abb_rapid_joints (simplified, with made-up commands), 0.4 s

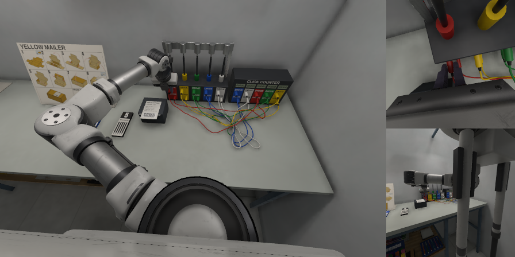R joints -64 94 92 93 96 68 150, 840 167 88, 37 -1 -93, -1 -100 1, 15. Torso joints 604. Base. Head 4 54. Camera 240 4 586, 59 4 -81, 6 -100 0
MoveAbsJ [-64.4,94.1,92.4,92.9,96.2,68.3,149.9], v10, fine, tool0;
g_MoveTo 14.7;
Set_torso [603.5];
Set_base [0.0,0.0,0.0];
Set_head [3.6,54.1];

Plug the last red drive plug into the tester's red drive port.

MoveAbsJ [-64.0,93.7,92.6,92.4,97.6,66.7,149.5], v20, fine, tool0;
g_MoveTo 0.4;
Set_base [0.2,0.0,0.0];
Set_head [3.4,54.0];
